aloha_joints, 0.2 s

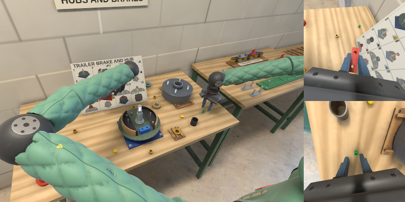R joints 122 46 -124 120 -76 71 -47, 661 -197 54, 0 0 -100, 93 38 0, 32. L joints 121 47 -119 104 73 -98 -64, 826 380 177, 26 59 -77, 91 -41 0, 22. Torso joints 496. Base. Camera 99 456 757, 68 -33 -66, -39 -92 6
[2.120, 0.815, -2.081, 1.812, 1.279, -1.715, -1.111, 0.20, 2.134, 0.810, -2.166, 2.098, -1.323, 1.239, -0.824, 0.29, 0.496, 0.000, 0.000, 0.000]

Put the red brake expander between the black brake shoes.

[2.100, 0.746, -2.056, 1.826, 1.379, -1.832, -0.887, 0.00, 2.130, 0.812, -2.163, 2.099, -1.328, 1.240, -0.821, 0.29, 0.496, 0.000, 0.000, 0.000]
